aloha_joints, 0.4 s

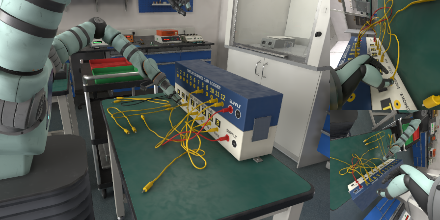R joints 169 50 -127 76 -56 88 91, 504 -98 452, 45 -38 -80, 0 90 -43, 9, tips 13 24 104, 13 54 105, 5 37 63. L joints 114 70 -123 102 10 1 44, 612 192 67, 61 3 -79, -11 99 -5, 9, tips 13 -24 104, 13 -54 105, 5 -37 62. Torso joints 177. Base. Camera 218 -733 458, 31 87 -39, 94 -34 -1
[1.996, 1.214, -2.154, 1.788, 0.177, 0.025, 0.770, 0.11, 0.013, -0.024, 0.104, 0.013, -0.054, 0.105, 0.005, -0.037, 0.062, 2.945, 0.866, -2.215, 1.320, -0.983, 1.543, 1.584, 0.11, 0.013, 0.024, 0.104, 0.013, 0.054, 0.105, 0.005, 0.037, 0.063, 0.177, 0.000, 0.000, 0.000]

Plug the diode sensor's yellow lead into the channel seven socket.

[2.165, 1.256, -2.262, 2.000, 0.343, -0.279, 0.920, 0.10, 0.013, -0.025, 0.104, 0.013, -0.054, 0.105, 0.005, -0.037, 0.062, 2.945, 0.865, -2.215, 1.320, -0.984, 1.541, 1.585, 0.11, 0.013, 0.024, 0.104, 0.012, 0.055, 0.105, 0.005, 0.037, 0.063, 0.177, 0.000, 0.000, 0.000]
